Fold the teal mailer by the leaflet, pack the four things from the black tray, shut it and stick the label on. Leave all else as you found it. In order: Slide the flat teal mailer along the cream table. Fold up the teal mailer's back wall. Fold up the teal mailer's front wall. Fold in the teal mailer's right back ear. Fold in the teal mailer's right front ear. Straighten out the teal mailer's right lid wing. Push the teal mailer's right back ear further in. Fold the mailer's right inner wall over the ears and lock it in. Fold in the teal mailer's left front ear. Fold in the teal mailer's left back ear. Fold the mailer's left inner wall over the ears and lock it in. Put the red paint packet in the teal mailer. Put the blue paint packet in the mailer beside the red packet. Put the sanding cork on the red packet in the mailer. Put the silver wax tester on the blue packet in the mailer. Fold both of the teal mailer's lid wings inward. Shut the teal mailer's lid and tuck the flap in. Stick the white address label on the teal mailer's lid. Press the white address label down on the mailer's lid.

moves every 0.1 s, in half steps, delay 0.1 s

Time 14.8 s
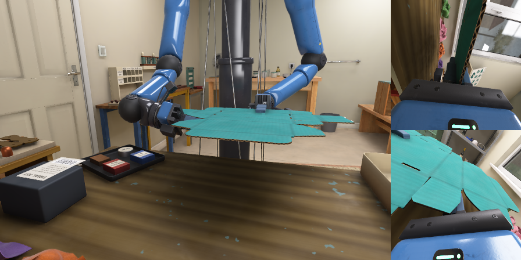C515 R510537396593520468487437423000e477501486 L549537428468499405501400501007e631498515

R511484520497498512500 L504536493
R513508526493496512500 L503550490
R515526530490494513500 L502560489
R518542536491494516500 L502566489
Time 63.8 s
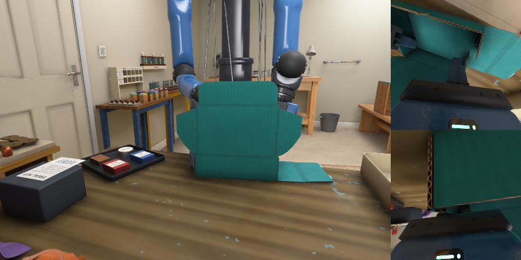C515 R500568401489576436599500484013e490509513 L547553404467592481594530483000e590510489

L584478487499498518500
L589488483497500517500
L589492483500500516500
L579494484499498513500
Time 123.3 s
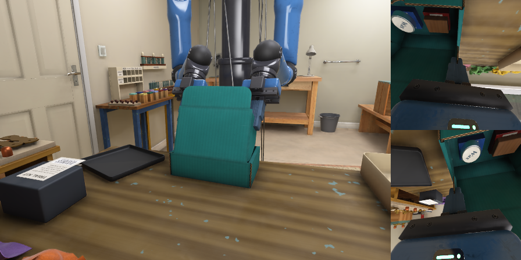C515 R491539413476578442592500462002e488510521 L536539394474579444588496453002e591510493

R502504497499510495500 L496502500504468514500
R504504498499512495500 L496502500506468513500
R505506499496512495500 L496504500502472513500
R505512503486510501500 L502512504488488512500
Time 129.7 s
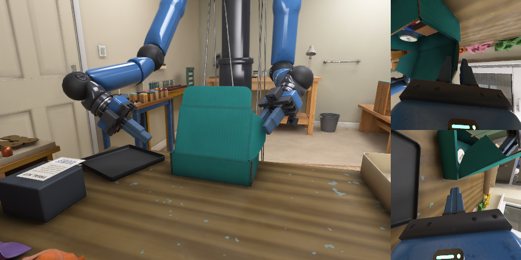C515 R469547401578561486561421489000e462492476 L540540394437551441557478421024e594509505

hold
hold
hold
hold
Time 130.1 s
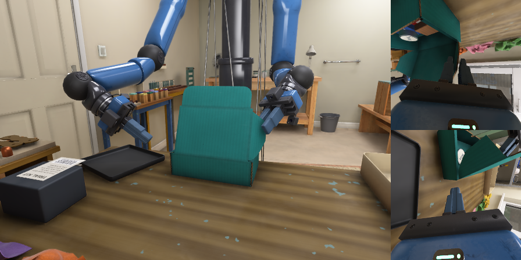C515 R469548401577562486561421489000e462492476 L540540394437551441557478421010e594509505

hold
hold
L501504498501496503500
L499506502503484506500
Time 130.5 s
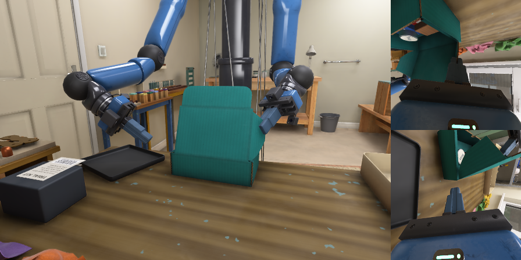C515 R469548401577562486561421489000e462492476 L540540394437551441558478421002e594509505

L495506504506472510500
L494506506505468512500
L494506506506468513500
L495506504506468513500
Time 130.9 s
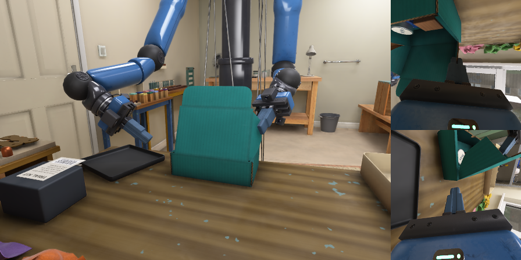C515 R469548401577562486561421489000e462492476 L539541395448548430574485435002e596508510

L494508503506470513500
L494506503506470513500
L494506503506470513500
L492508502505470515500
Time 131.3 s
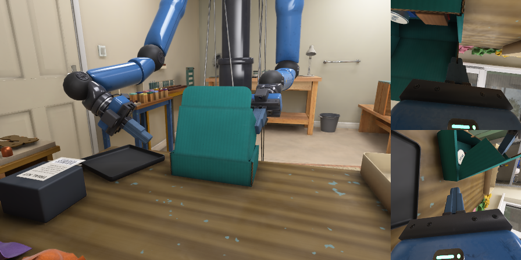C515 R469548401577562486561421489000e462492476 L537541397461546420589495454002e601508511

L492508502504468516500
L492508502504468516500
L493508500504468516500
L493508500503468518500
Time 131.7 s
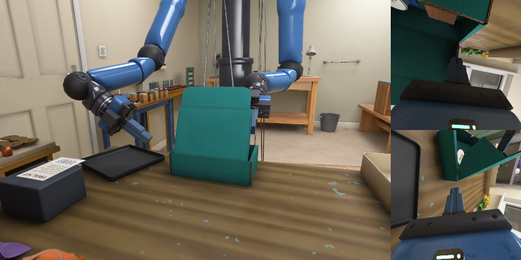C515 R469547401577562486561421489000e462492476 L535541398477543413597506477002e603508507

L493508500503468518500
L494508499503468518500
L492506498503468518500
L493506496505468519500
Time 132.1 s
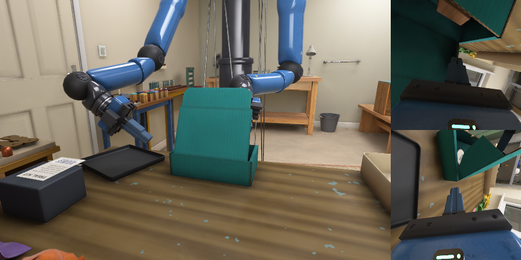C515 R469547401577562486561421489000e462492476 L533541399494542409598518501002e600509501

L491504495506470517500
L491504495506470517500
L492502493508468518500
L492502493508468518500
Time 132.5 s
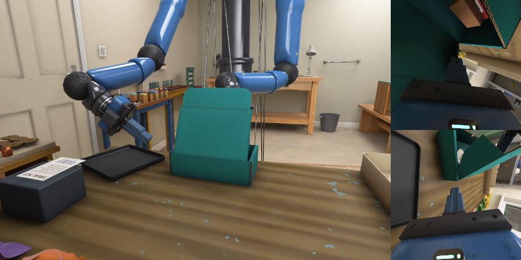C515 R469548401577562486561421489000e462492476 L531541398510545411593528525002e593510495

L492502493506472517500
L497504494503484511500
L502506497501498503500
L508508498498516496500
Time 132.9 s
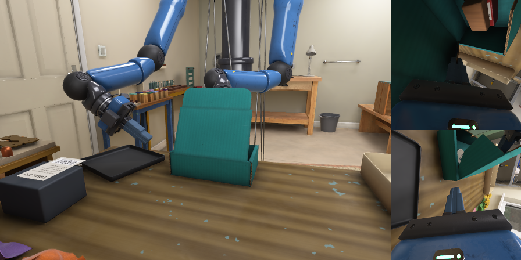C515 R469548401577562486561421489000e462492476 L529540398521549415584535541002e585510490

L512510500494528490500
L513510501492534486500
L516510500493534484500
L514510499495534485500
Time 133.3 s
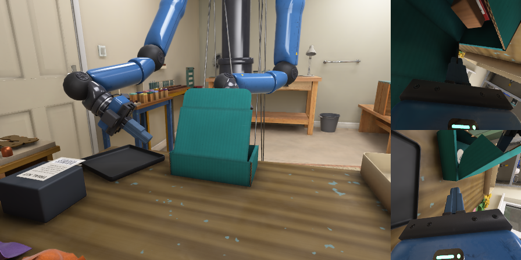C515 R469547401577562486561421489000e462492476 L531541399507543410594528521002e592510494

L514508499495534485500
L515508497495534485500
L515508497496534484500
L516508496496534484500
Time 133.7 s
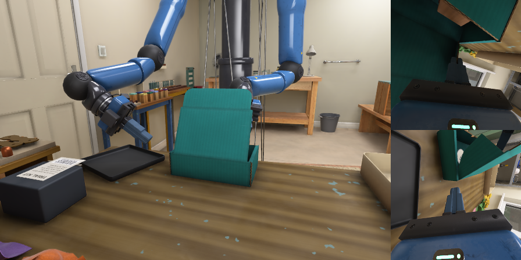C515 R469548401577562486561421489000e462492476 L533542399488538408599516494002e601509502

L515508495496534484500
L515508495496532484500
L515508495497530485518
L512506495499518490500
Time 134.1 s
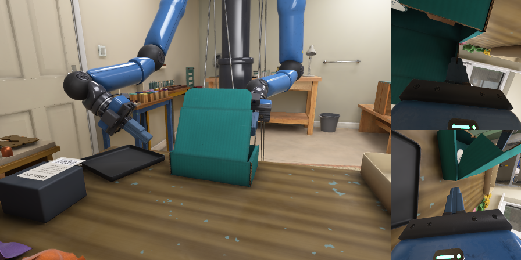C515 R469547401577562486561421489000e462492476 L536542398470537412595503469002e604508509

hold
hold
hold
hold
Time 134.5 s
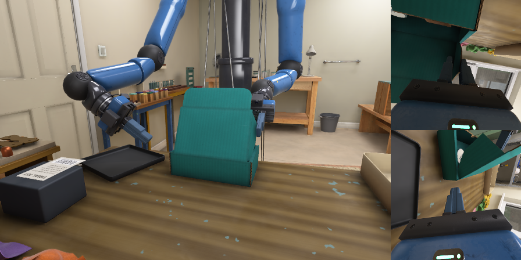C515 R469548401577562486561421489000e462492476 L537543398467537413594501465020e604507511

L505500499
L510494511508500498500
L515488523515500495500
L514486527517502491500
L514488527517502491500
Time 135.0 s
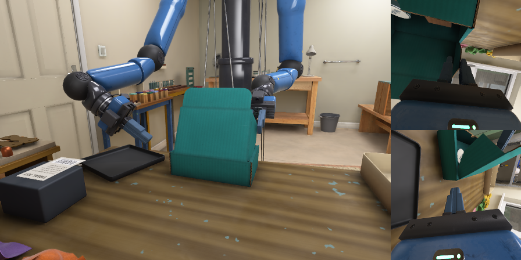C515 R469548401577562486561421489000e462492476 L538541401468543415594501465020e606507513

L514488527517502494500
L514488524516502496500
L511494513509502496500
hold
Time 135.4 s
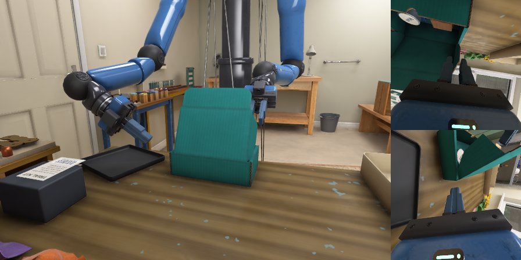C515 R469548401577562486561421489000e462492476 L540538408469555422593500463020e608505516

hold
hold
hold
R519512488 L500482504503510488540
R536522477 L499460513506520478540
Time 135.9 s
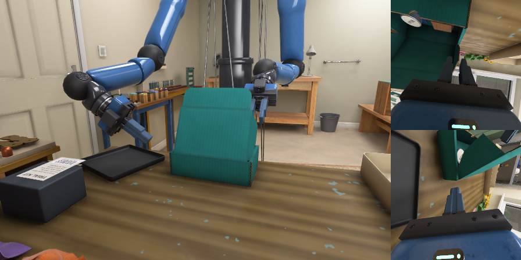C515 R469548401577562486561421489000e462492476 L541537409469556423593500463020e609505516

R543526474 L500450516506522474540
R543524474 L499452513506522474540
R540524475 L498452515506524474540
R540526475 L498454515506524474540
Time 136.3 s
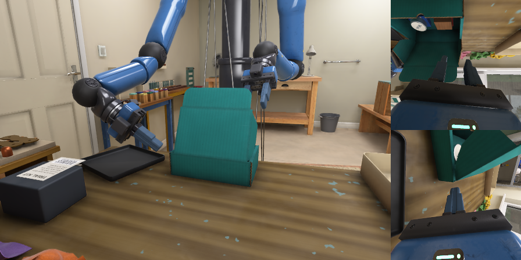C515 R478552397578562486561421489000e465490472 L540527413469564430584485448049e607506515

R540524475 L493454512505522475534
R540524475 L487456506505522475500
R541522478500502500500 L479460497506524474500
R540520479 L466462487506524474500
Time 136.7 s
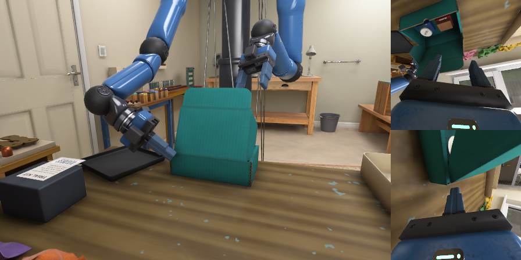C515 R487557392578562486561421489000e467486466 L538516416471573438569472434074e602508507

R532514484 L447468471506522474500
R527508490 L433476456505522475500
R525506496 L424480448505522475500
R527504497 L425484449506520478500
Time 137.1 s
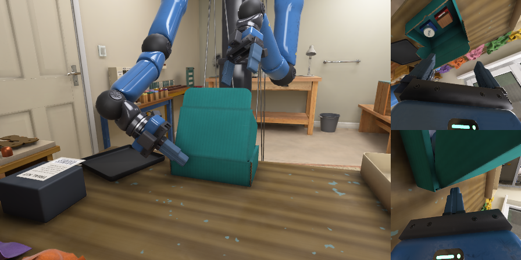C515 R494559389577562486561421489000e470485464 L527508411476581446550463422094e586510488

R527504497 L447504455507512483500
R524504498 L471526467508506491500
R515502497 L493536489505502496500
R506502497 L509534512503500499500
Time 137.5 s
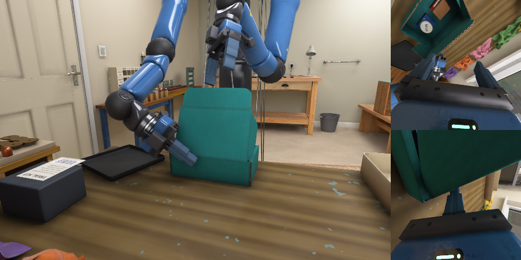C515 R499559389577562486561421488000e473488466 L514508402482586453536461415094e572506474

L514534527503500499500
L514538527503500499500
L514542524503500499500
L513544521504500498500
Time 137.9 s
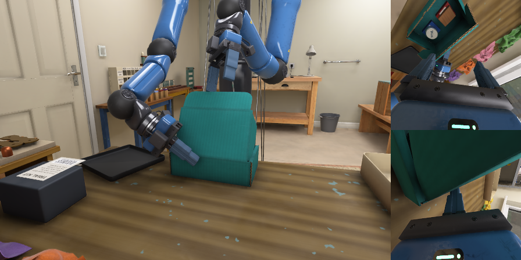C515 R500559389577562485561421489000e474488466 L516514407482587455536463414094e576507478

L512546519
L510548515
L509548512
L507548509
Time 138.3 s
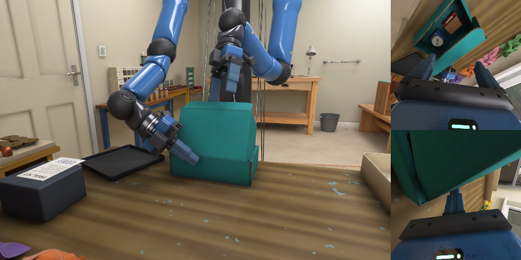C515 R500559390577562486561421489000e474488466 L518523412482588456535464414094e581509484

L506550501501500498500
L504550498505500496500
L503550495512498495500
L501550494517498494500
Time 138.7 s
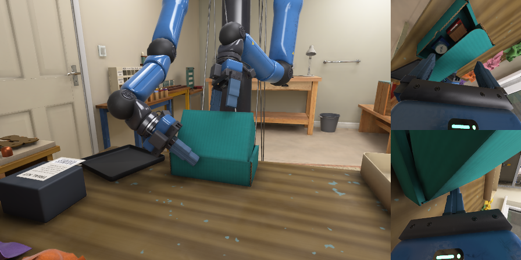C515 R500559389577562485561421489000e473488466 L519532414484589458534466412094e584509487

L502550492521500492500
L501550491521500492500
L498548487513498494500
L499548486501498498500
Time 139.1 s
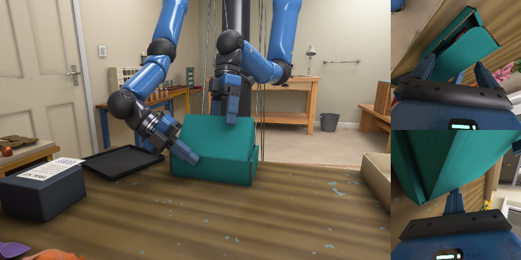C515 R500559389577562485561421489000e473488466 L518542413489595472532477408094e580509482

L501542491485498505500
L502534497475498511500
L504522498481500509500
L502510497
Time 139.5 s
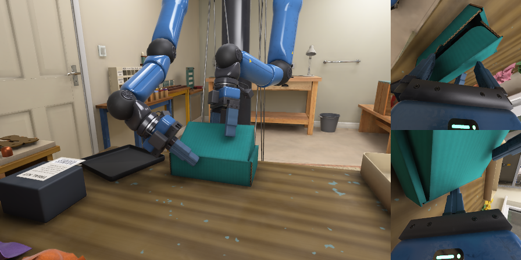C515 R500559389577562485561421489000e473488466 L518550412487593465533471410094e584509486

hold
hold
L500508500512496495500
L502512504523492493500
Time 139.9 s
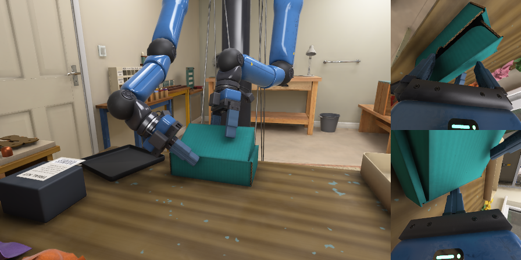C515 R500559389577562485561421489000e473488466 L518551412485591462533468411094e585510488

L501514505528494491500
L502516504531498490500
L503518502530498492500
L504518500530498492500
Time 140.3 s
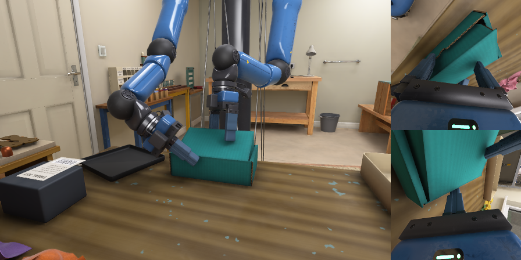C515 R500559389577562485561421489000e474488466 L518552414494598479534482408094e579508481

L503522499533498491500
R498500496 L503522499530498492500
R470476499 L501518498520498498500
R438454503500502500530 L504506493
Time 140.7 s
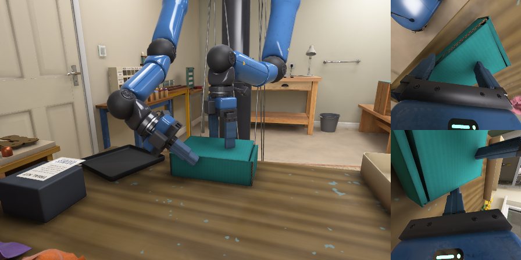C515 R500558389577562485561421489000e473488466 L519555414502600499533499406094e572505472

R419458511498510496500 L513480470
R413472518495520492500 L521454445502498501460
R409480521493526489500 L523450437499490502460
R408484522493528489500 L523460444499480502460
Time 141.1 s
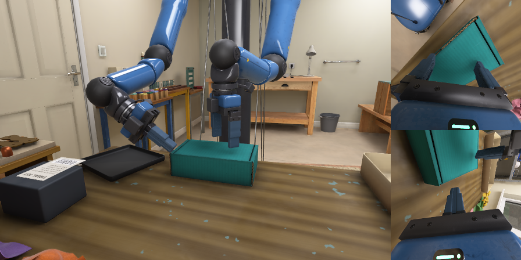C515 R483550392577559478557419485001e468494475 L521551408502600503534502406094e570503467

R412490520493530489500 L522476459499472502500
R418494517493530489500 L519488472497468501500
R427498513491530488500 L518496478497466501460
R434502510491532488500 L517496480497466501466
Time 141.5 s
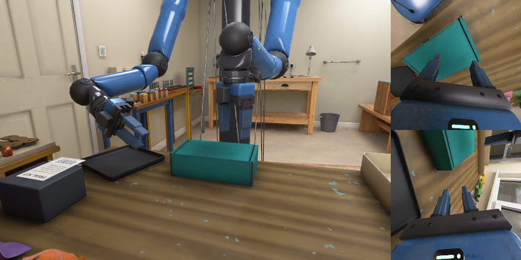C515 R463546397575551457546414479030e463498486 L525544399500600502552501415064e570502462

R440506507493534489500 L517496480497466501500
R444508504493532489500 L515496479497468501500
R447508504491532488500 L515498479499468502500
R447508504491532488500 L517498480499466502500
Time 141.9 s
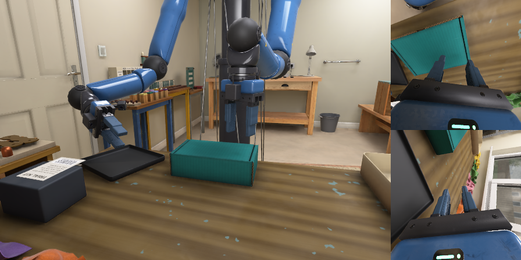C515 R449547400566540437532409475030e462501494 L529542395499600499572500431043e571501461

R446508505493532489500 L517496480498466499500
R447508504493532489500 L514496480498466499500
R452510499491532488500 L516498481497466501500
R456510493491532488500 L516498481497470501500
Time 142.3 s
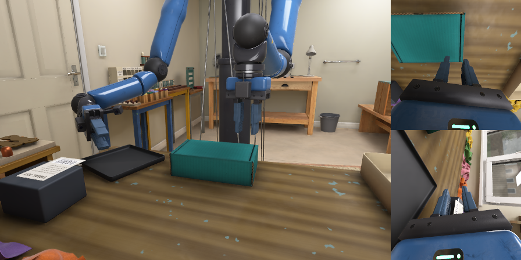C515 R437548401552530420517405475030e462503499 L532541391499600498588500452030e572501459

R465514484493532489500 L510500487499482502500
R475516476493532489500 L504502493
R483520467491534488500
R486522464492532490500
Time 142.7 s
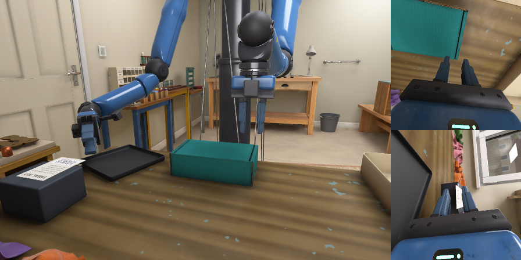C515 R429550398533520408502402479030e463503500 L534540389499600497594500466030e573501458

R493516477496518495500
R500506493499506497500
R501502498
hold
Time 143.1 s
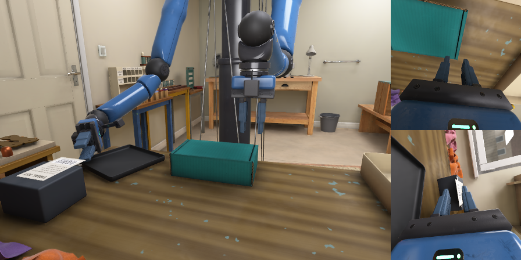C515 R427553394519515403494402483030e464503499 L534540389499600497594500465030e573501458

hold
hold
R498502480
R492504463499500502500
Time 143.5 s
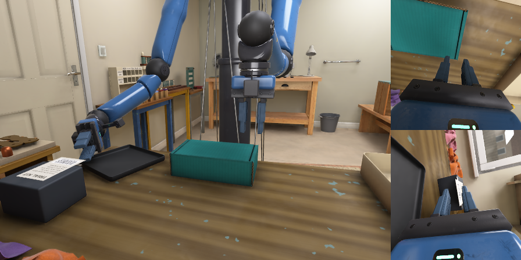C515 R427553393519515403494402483030e464503499 L534540389499600497594500465030e573501458

R489504459
R490504466
R493502480
hold
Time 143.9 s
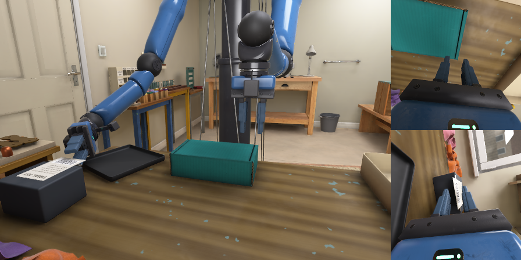C515 R424554386519515403495401484030e458498490 L534540389499600497594500465030e573501458

R503502499
R503502499502500501470
hold
hold
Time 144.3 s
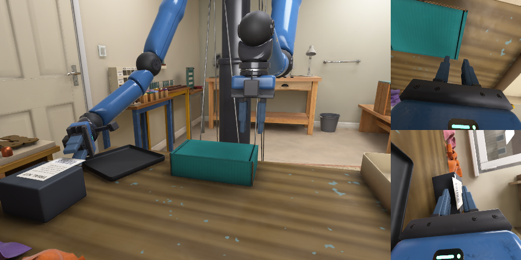C515 R424554386519515403495402483027e457498489 L534540389499600497594500465030e573501458

hold
hold
hold
R503508499
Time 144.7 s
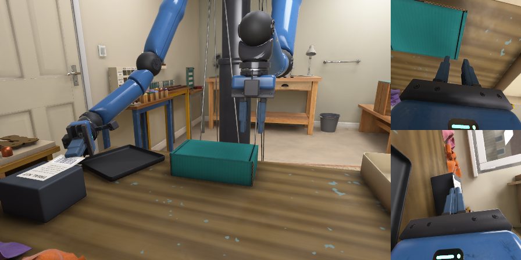C515 R424553386519514403495401485000e457497489 L534540389499600496594500465030e573501458

R501490498508500498500
R503470499515500495500
R509452505516500493500
R518448517517500494500
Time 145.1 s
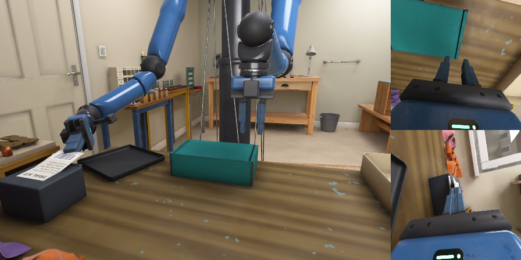C515 R424548386520520404493403478000e461501493 L534540389499600497594500465030e573501458

R526446531520500493500
R534446541523500493500
R543450541521500492500
R553456540518500492500
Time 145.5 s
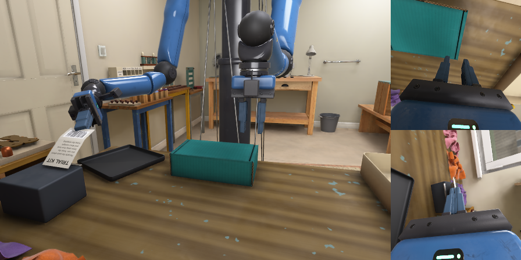C515 R430536394521534408488408463000e471506504 L534540389499600497594500465030e573501458

R572472540515500495500
R588488536509500496500
R596500533505498499500
R597504532503498499500
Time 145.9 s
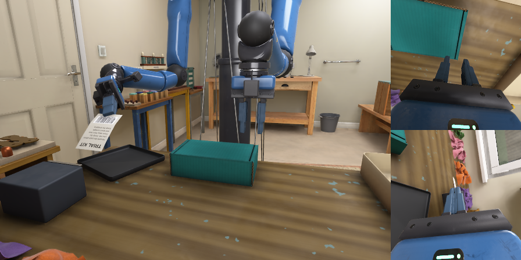C515 R444530402522542412484412454000e481509515 L534540389499600497594500465030e573501458

R597506529504500498500
R597506529
R598506530503500499500
R598506530504498498500
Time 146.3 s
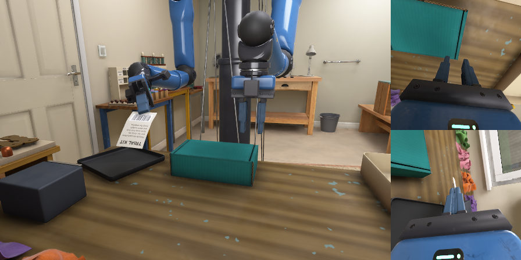C515 R468531410522544413484414452000e491510529 L534540389499600497594500465030e572501458

R599506521
R600510512501500498500
R601514501
R602516493
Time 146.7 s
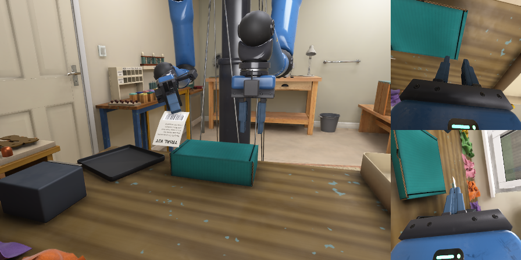C515 R489532415522545414483415451000e492508542 L534540389499600497594500465030e572501458

R601520485
R594518481
R559512486
hold
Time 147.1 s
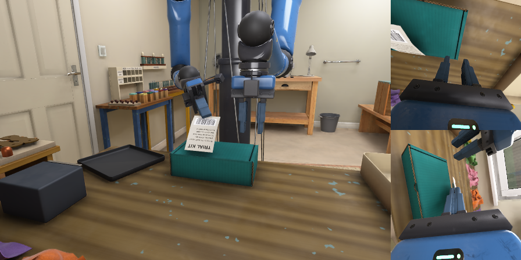C515 R510535412523545414483415451000e485508541 L534540389499600497594500465030e572501458

R503504499
hold
R503504499
R503516499503500499500
